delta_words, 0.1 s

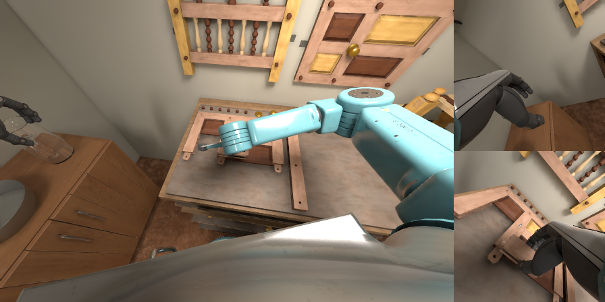R 23 466 330, 1 100 0, 16 0 99, 34, tips 15 24 124, 21 72 125, 4 73 125. L -497 281 262, -6 98 20, 29 21 -93, 54, tips 15 -12 125, 21 -81 126, 4 -82 125. Base. Head -11 55. Camera 567, 0 82 57, 100 0 0

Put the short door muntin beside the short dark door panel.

R left 65 down 2 near 1 tipaway 0 close 15t503531489i499477493m500488496 L right 0 tipaway 0 open 1t500501500i500499500m500500500 B500500500 E501500
